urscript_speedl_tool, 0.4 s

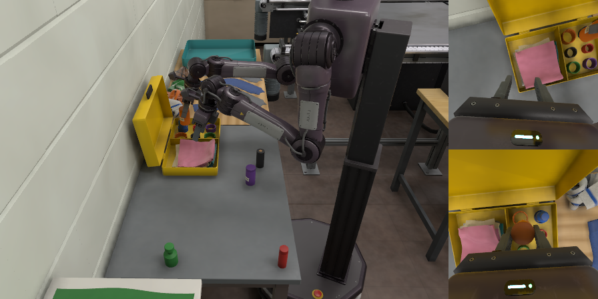R -180 764 1333, -30 95 1, 3 0 100, 43. L -105 723 1100, -29 95 11, 34 0 94, 48. Base. Camera 905, -1 59 81, 100 2 0

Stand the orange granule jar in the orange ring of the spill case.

speedl(in_tool([0.021, -0.026, 0.099, 0.00, 0.00, 0.00]), a=5) # right
rq_move(177) # right
speedl(in_tool([-0.005, -0.008, -0.002, 0.00, 0.00, -0.01]), a=5) # left
rq_move(137) # left
set_base([0.000, 0.000, 0.000])
